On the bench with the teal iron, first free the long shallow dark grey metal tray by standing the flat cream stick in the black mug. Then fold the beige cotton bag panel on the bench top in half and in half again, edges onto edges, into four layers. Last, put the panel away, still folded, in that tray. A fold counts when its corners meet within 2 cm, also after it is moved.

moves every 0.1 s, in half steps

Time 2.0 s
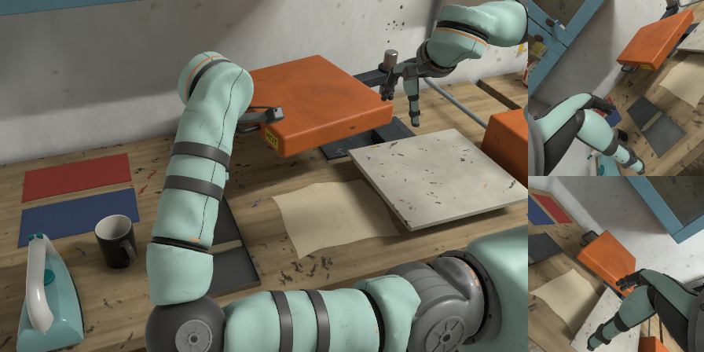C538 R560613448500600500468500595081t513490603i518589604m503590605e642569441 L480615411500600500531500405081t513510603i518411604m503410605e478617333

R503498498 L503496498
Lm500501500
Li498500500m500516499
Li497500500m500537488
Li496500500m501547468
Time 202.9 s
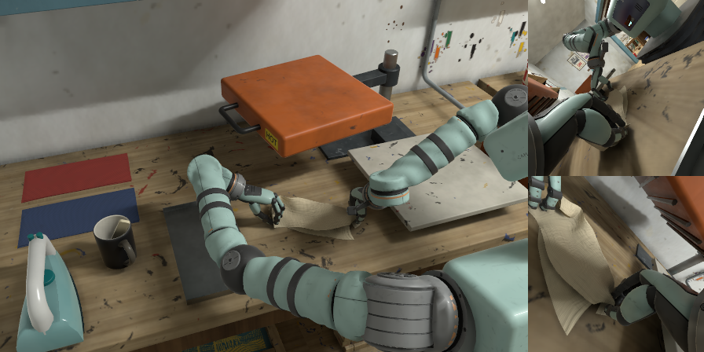C538 R554704474499600502480498598008t513532603i517551604m503554604e623623463 L503703470534594500406534500000t513466603i518454605m503454605e490673405

Rt501508497i500494498m500496499 Lt500495499i500504499
Rt500506498 Lt500496499
Rt500505499i500496499m500497500 Lt500497499i500503499m500501500
Rt500504499 Lt499498499
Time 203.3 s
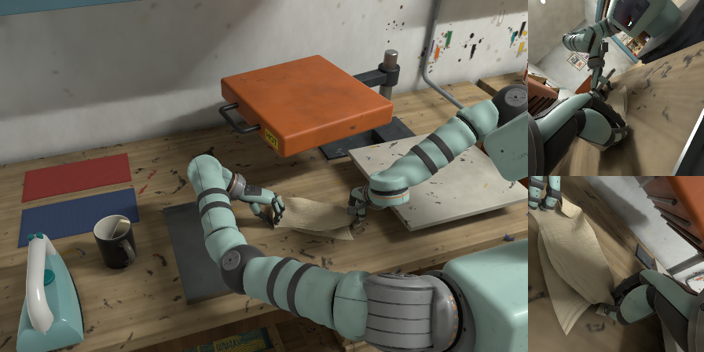C538 R554704474499600502480498598009t513531603i517551604m503553605e623623463 L503703470534594500406534500001t514467604i518454605m504454605e490673405

Rt500503499i500497499 Lt499499500i500502500
Rt500502500i500498500m500498500 Lt499499500
Rt500501500m500499500 Lt499499500i500501500m500501500
Rt500501500i500499500
Rt501500500 Lt500499500
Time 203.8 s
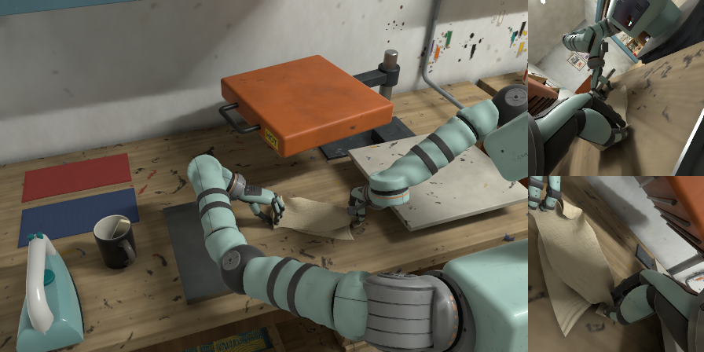C538 R554704474499600502480498598010t513529604i517551605m503553605e623623463 L503703470534594500406534500001t513468604i518455605m504454605e490673405

hold
Rt500499500i500500501
hold
Rt500503500i500499500 Lt500496499i499503499m500502499
R503502498t500504499i500498499 Lt500495499
Rm500499499 Li500504499
R503500498 Lt500495498
Rm500498500 Lm500503499
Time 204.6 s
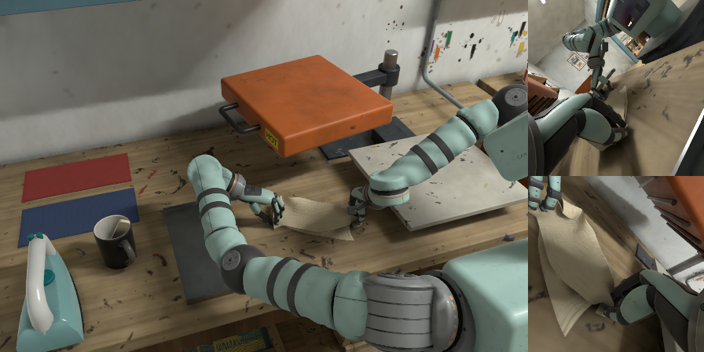C538 R554704474499600502480498598010t513529604i517551605m503552604e623622463 L503703470534594500406534500000t513467604i518455606m504454605e490673405

R503498498
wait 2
R503496498t501504499
hold
R503492498 L502490496500498500500
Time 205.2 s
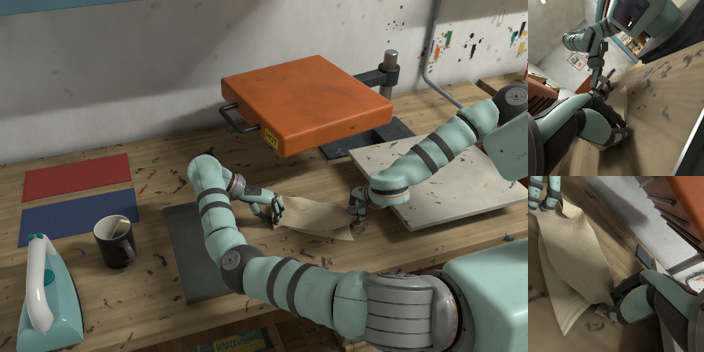C538 R554704473499600502480498598009t513529604i517551605m503551605e623622463 L503703470534594500406534500000t513468604i518455605m503455605e490673405

R504480495 L504480491498492501500
R505468490 L507470484499488503500
R506458487 L508462479500484504500
R508456486 L508460479499482503500
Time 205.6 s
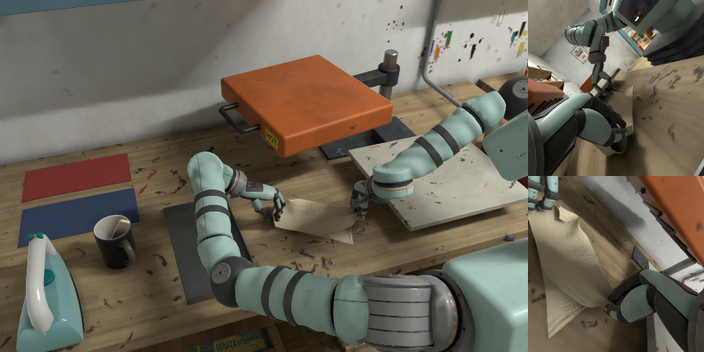C538 R555697471499600502480498598005t513532603i517549604m503550605e624618463 L504696467531595503406531490000t513468604i518455605m503455605e485673398

R506458487i500499500 L507460481501484502500
R504470491 L505472485501490502500
R502484496 L505488492
hold
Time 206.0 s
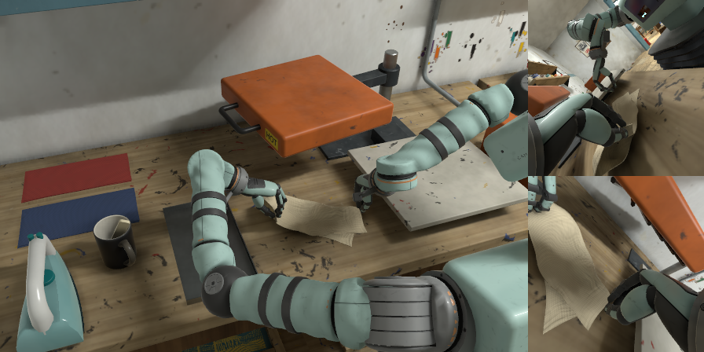C538 R555692470499600502480498598004t513533603i517548604m503550605e625613461 L504692465530595505406530484000t513468604i518455605m503455605e482673393

Rt499499502i500498501m500496500
hold
Rt499501501i500497500m500496500
Rt500504500i500495500m500495500
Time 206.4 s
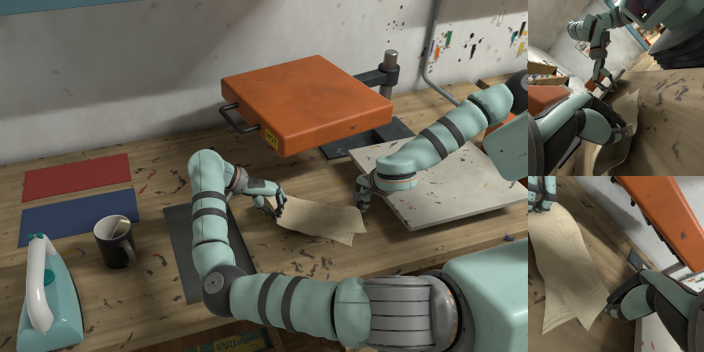C538 R555692470499600502480498598001t513532604i517546605m503546605e625613461 L504692465530595505406531484000t513468604i518455605m503455605e482673393

Rt500505500 L503496498500498500500
Rt500501500i500499500m501500500
Rt501506498i500496498m500498499
Rt501506498i500496498
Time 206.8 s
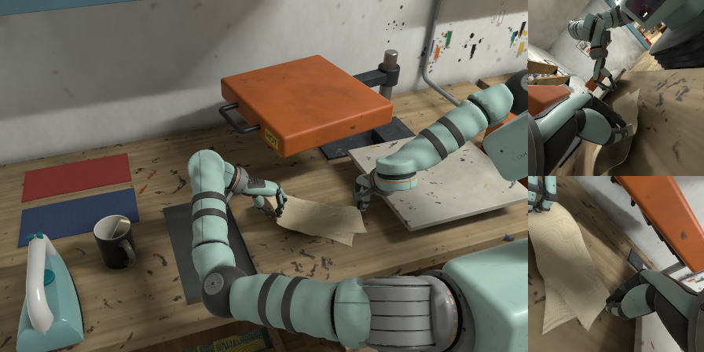C538 R555692470499600502480498598000t513535604i517544605m504544605e625613461 L504692465530595505406531483000t513468604i518455605m503455605e482673392

hold
R503502498500502500500t501504499i500498499m500500501
R502514499500504500500t500495500i500505501m500507501
R501522502500506500500t500485501i500514501m500516501
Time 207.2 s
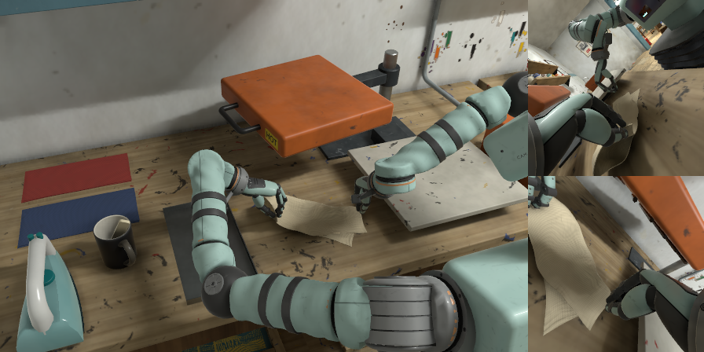C538 R555694470500600502482498598000t513534604i518546606m503546605e625615461 L504692465530595505406531483000t513468604i518455605m503455605e482673392

R501524502500506500500t500481500i500516500m500514499
R500522500501504502500t500485500i500513500m500513500 L502496499
R500522500501504502500
R502522499i500503500
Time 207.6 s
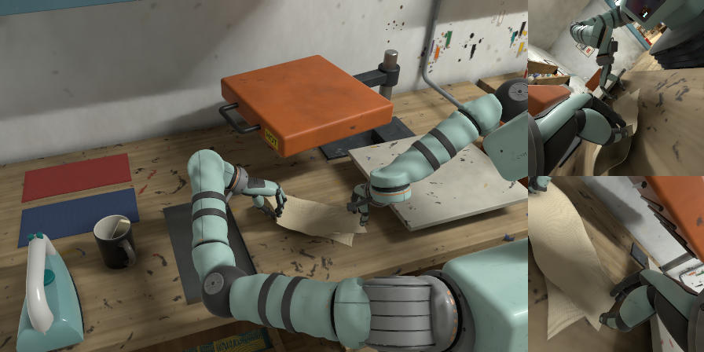C538 R555700471499600502485498599031t513518604i518561606m503561605e622618462 L504692465530595505406531483000t513468604i518455605m503455605e482673392

R502518499
R502516499
R503514498
R503510498
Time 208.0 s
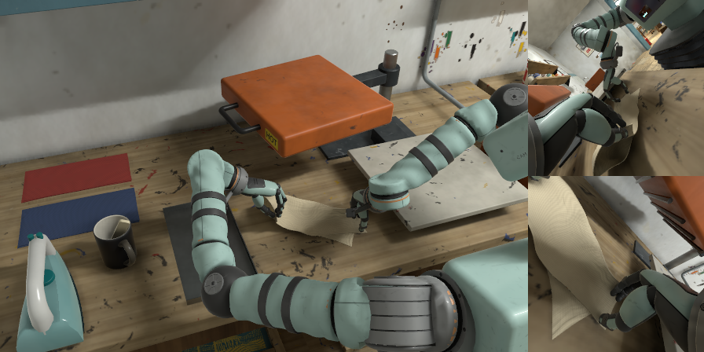C538 R555704471499600502485498599033t513517604i518562606m503562605e621621462 L504692465530595505406531483000t513468604i518455605m503455605e482673392

hold
hold
hold
R503502501t500502500i500497500m500498500
Rt500505500i500494500m500495500
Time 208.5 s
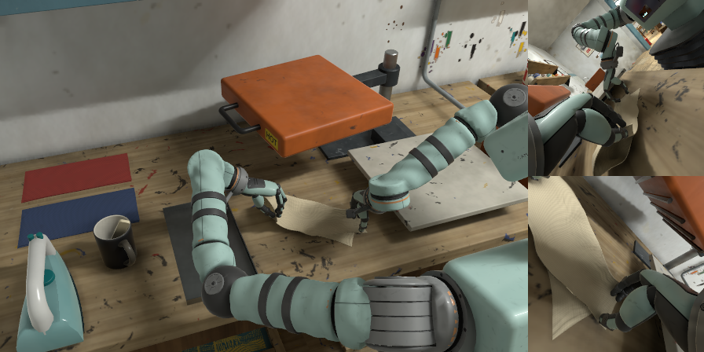C538 R555704471499600502485497599033t513517604i518562606m503562605e621621462 L504692465530595505406531483000t513468604i518455605m503455605e482673393

hold
Rt500504500i500493500m500495500
Rt500504500i500493499m500495500
Rt500504500i500492499m500495500
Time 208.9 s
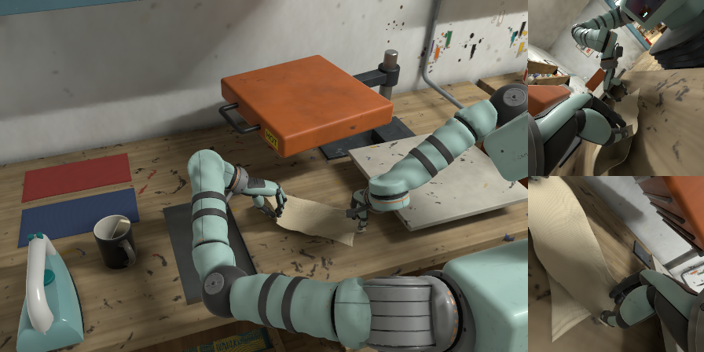C538 R555704471499600503485497599022t513522604i518556606m503556605e621621462 L504692465530595505406531483000t513468604i518455605m503455605e482673393

Rt500504500i500493499m500495500
Rt500504500i500494500m500495500
Rt500505500i500494500m500494500
Rt500506500m500495500
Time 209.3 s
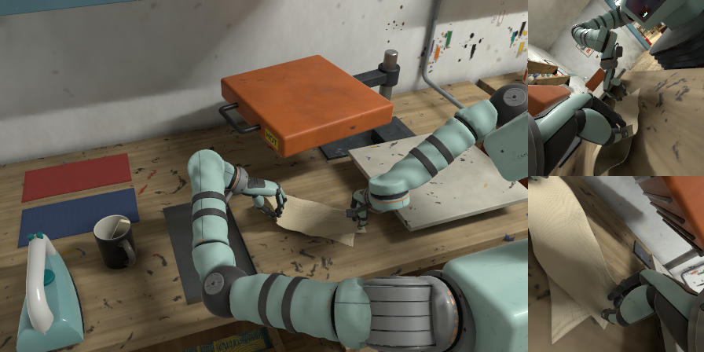C538 R555704471499600502485497599015t513524605i518552606m503552606e621621462 L504692465530595505406531483000t513468604i518455605m503455605e482673392

Rt500506499
Rt500504499i499495499m500498499
Rt501509497i499492497m501495498
Rt501512496i499489496m501494498
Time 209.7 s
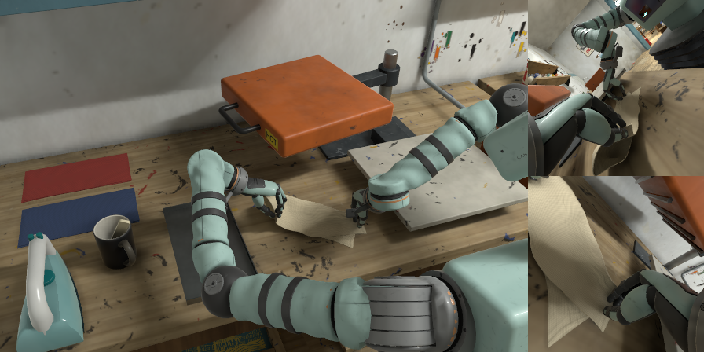C538 R555704471499600502485498599004t513531604i517547605m504547605e621621462 L504692465530595505406531483000t513468604i518455605m503455605e482673392

Rt501512496i499490496
R503502498
hold
Ri500495498
hold
R503502498i500495499
Rt501504499
Rt501503499i500496499
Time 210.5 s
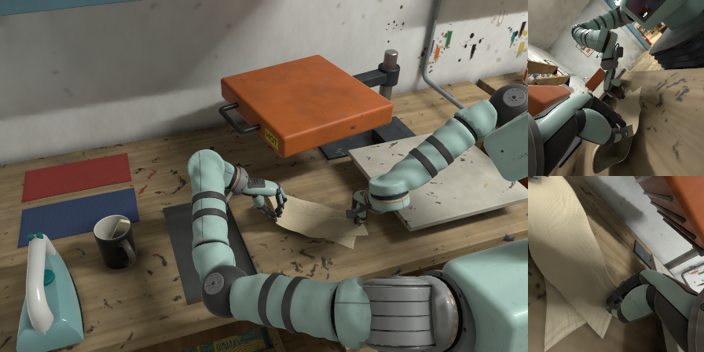C538 R555704471499600502485498599000t512536602i517543604m504544604e621622462 L504692465530595505406531483000t513468604i518455605m503455605e482673392

Rt500495502i501505501m499505501
Ri501506501m499505502
Ri501507502m499506502
Rt501495502i500507502
hold
Rt501495502i500506502m500504502
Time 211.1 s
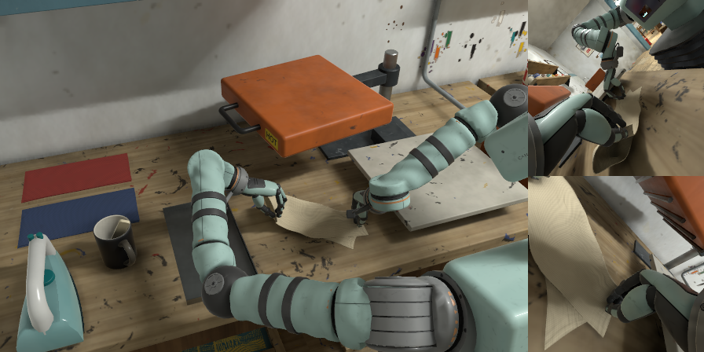C538 R555704470499600502485498599000t512534603i517546605m503548605e621622462 L504692465530595505406531483000t513468604i518455605m503455605e482673393

Rt501494502i501506502
R500504500t501493502i501506502 L502498499
R489504497t501493502i501506502 L490498495
R476502491t501493502 L475496490
R468502487t501493502 L467496488
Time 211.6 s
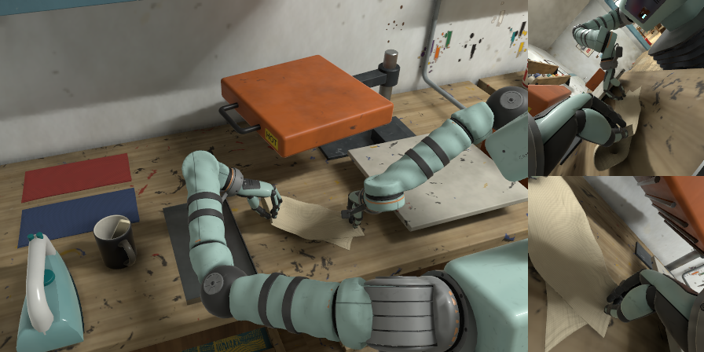C538 R551704470499600502485498599004t513532604i518548606m503549606e618622461 L501692464530595505406531483000t513468604i518455605m503455605e482672392

R466502486t501493502i500505501e475522490 L467498488
R467502485 L469498488
R473500486m500501501 L473496491
R483486492 L484496493
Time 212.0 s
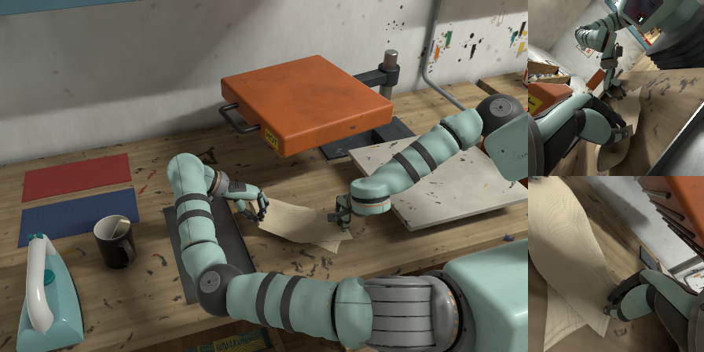C538 R544704467499600502485498599008t513530605i518551606m503549606e613625458 L494692462531595506406531483000t513468604i518455605m503455605e480670391

R495470496i500502500
R503462498501492502500t500499500i500498500m500499500
R506466499501486502500t499504499i500496499m500498499
R504478500501490502500i500496499
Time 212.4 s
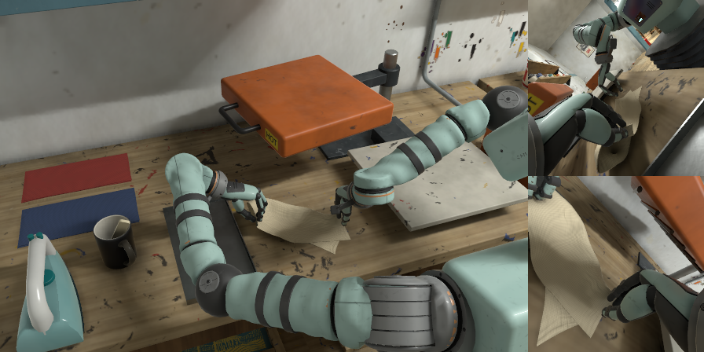C538 R544697467499600502479497598009t513528606i518549606m503549606e615620458 L493692462530595505406531483000t513468604i518455605m503455605e480669391

R502490499t499504499
Rt500502499
hold
R503496498500498500500t500499500i500502500m500501500
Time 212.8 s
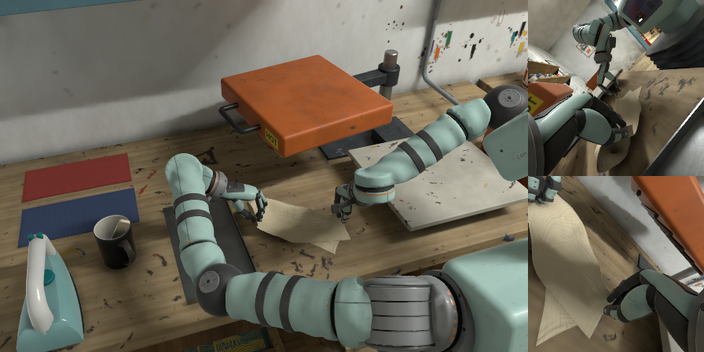C538 R544697467498600502478497598005t513531604i518548605m503548606e616620458 L493692462530595505406531483000t513468604i518455605m503455605e480669391

R506492499503488501500t500493500i500507500m500507499
R507488500506474501500t500487500i500513500m500512500
R506486499507466503500t500484500i500516500m500515500
R506486499505466504500m500512500
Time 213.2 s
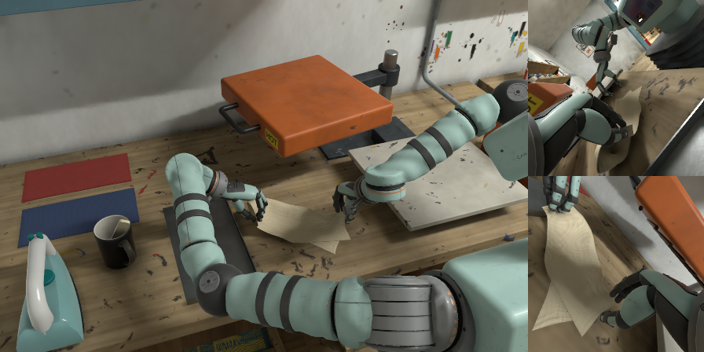C538 R545695467496600506459493591032t513518605i518562605m503561606e620618460 L493692462530595505406531483000t513468604i518455605m503455605e480669391

R506484501505466504500i500506500
R506484501505466504500
R507486500504466502500
R506486499507466503500
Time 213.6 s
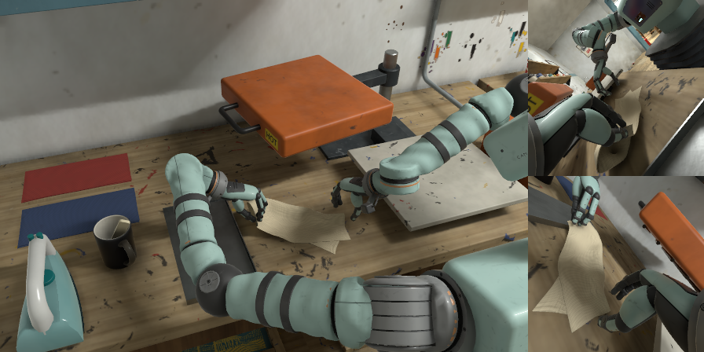C538 R545692468492599508437489577040t512513605i518565605m503566605e627617464 L493692462530595505406531483000t513468604i518455605m503455605e480670391

R506488499505466504500
R507490500505466504500
R508496502504466507500
R506500501502468508500
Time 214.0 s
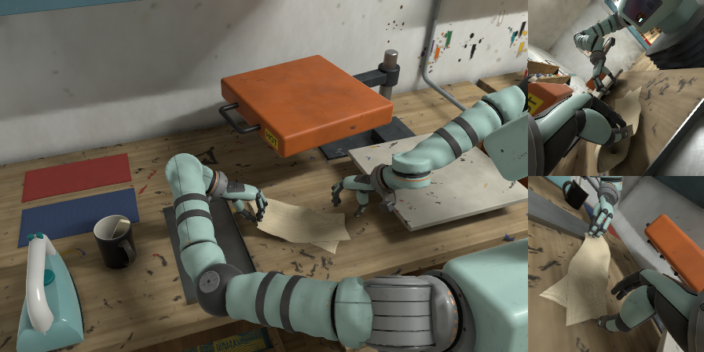C538 R546691468486599509420483557040t512513605i518565605m503566605e635618467 L493692462530595505406531483000t513468604i518455605m503455605e480669391

R506502501502468508500
R506504501504466510500
R507506500504466510500
R507504500502468508500
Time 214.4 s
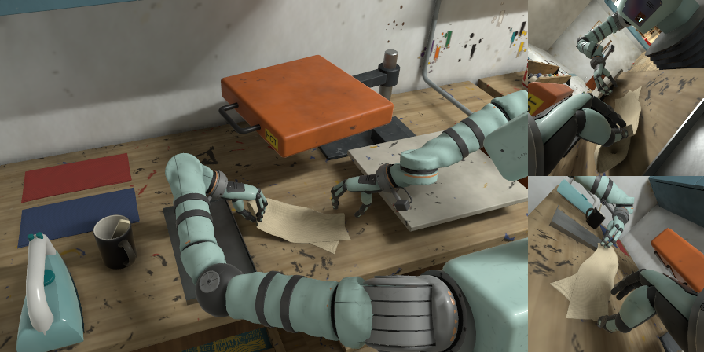C538 R547692468477597507409476534040t513513605i518565605m503566605e643623471 L493692462530595505406531483000t513468604i518455605m503455605e480670391

R506504501502468508500
R506504501502468508500
R506502501504474507500
R506502501503482505500
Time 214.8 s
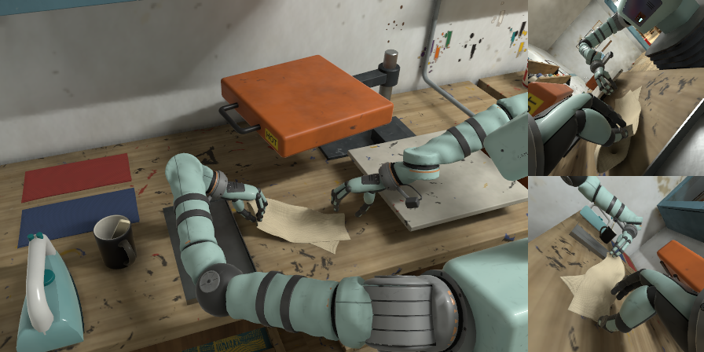C538 R547694469471596504405471513040t513513605i518565605m503566605e647625472 L493692462530595505406531483000t513468604i518455605m503455605e480670391

hold
hold
hold
R502498496499508498500t500495500i500505500m500504500
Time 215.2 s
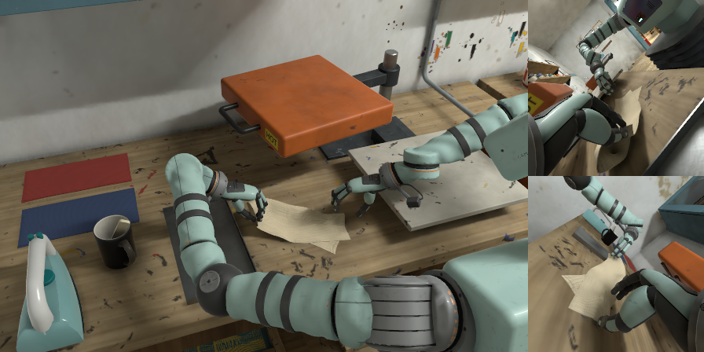C538 R547694469471596504405471512040t512513605i518566605m503566605e648625473 L493692462530595505406531483000t513468604i518455605m503455605e480669391

R501498494498518497500m500505500
R500498496497526495500
R500500496494534494500
R500500496496536493500
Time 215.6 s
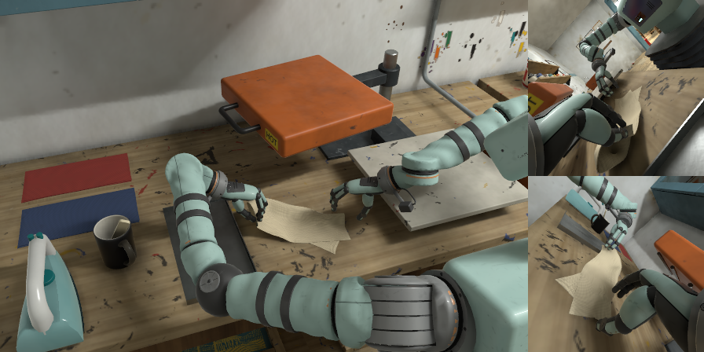C538 R547694468475597506408475530049t512509605i518570605m503571605e646627473 L493692462530595505406531483000t513468604i518455605m503455605e480669391

R500500496496536493500
R500498496496536493500
R500498493496536493500
R501500494496536493500
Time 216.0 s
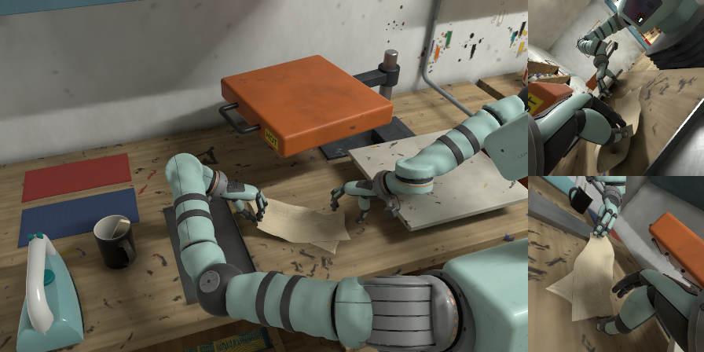C538 R546695468483598508421482558050t512509605i518570605m503571605e639625471 L493692462530595505406531483000t513468604i518455605m503455605e480669391

R500500496496536493500
R498500497496536493500
R498498497496536493500
R500500496496536493500
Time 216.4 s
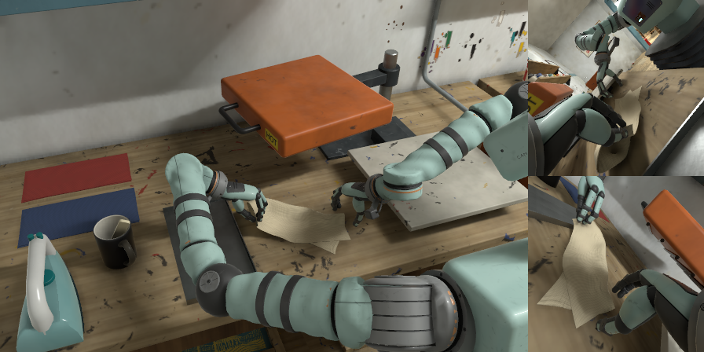C538 R546695467490599508437487577050t512509605i518570605m503571605e630622467 L493692462530595505406531483000t513468604i518455605m503455605e480669391

R500500496496534493500
R501502497497530495500
R501506497499526498500
R502510499499522498500 L503496498
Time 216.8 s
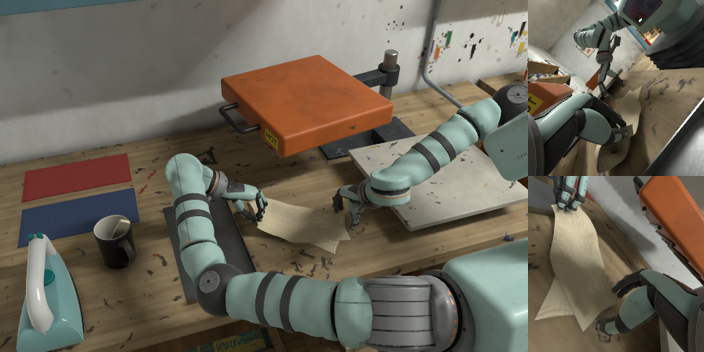C538 R546697467496600507459492591050t512509605i518570605m503571605e622622463 L493692462530595505406531483000t513468604i518455605m503455605e480669391

R503510501499520498500
R503510498500518500500
R503510498500518500500
R502512499500514500500
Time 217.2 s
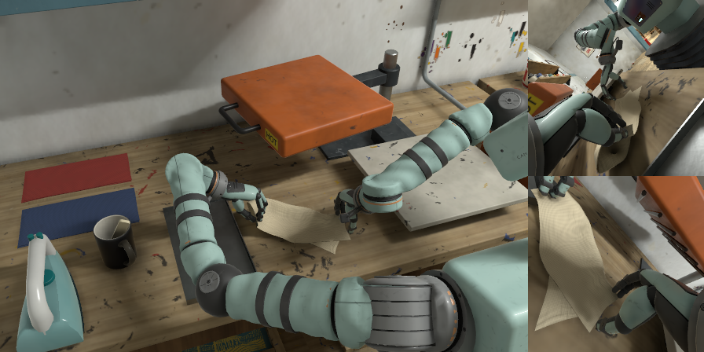C538 R546700467497600507472493596050t512509605i518570605m503571605e618623461 L493692462530595505406531483000t513468604i518455605m503455605e480670391

R502516499500510500500
R503518498
R502514499500502500500
R502508499
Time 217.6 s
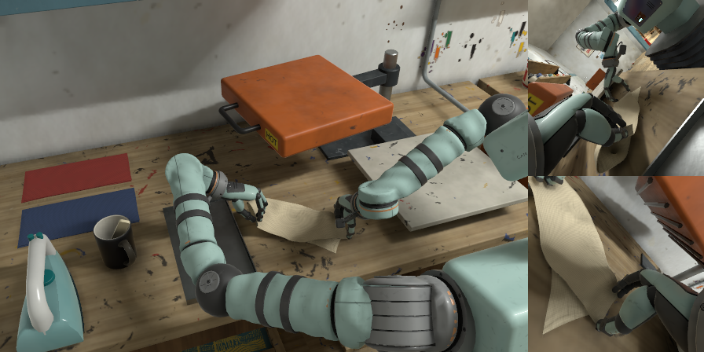C538 R546704467498600507475493597050t512508605i518570605m503571605e616626460 L493692462530595505406531483000t513468604i518455605m503455605e480670391

hold
hold
Rt501499500
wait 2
R501500502498500501500t501505500i500495500m500495500
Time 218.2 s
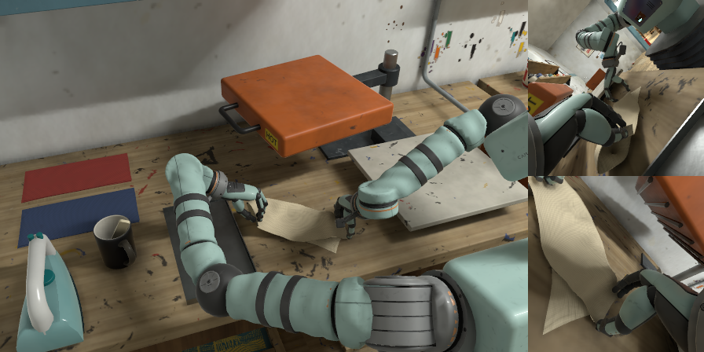C538 R546704467498600507475493597050t512509604i518570605m503571605e616626460 L493692462530595505406531483000t513468604i518455605m503455605e480670391

R500500504497500499500
R501502506497500499500i500495500m500495500
R501502506497498499500t500505500i500495500m500495500
Ri500495500m500495500
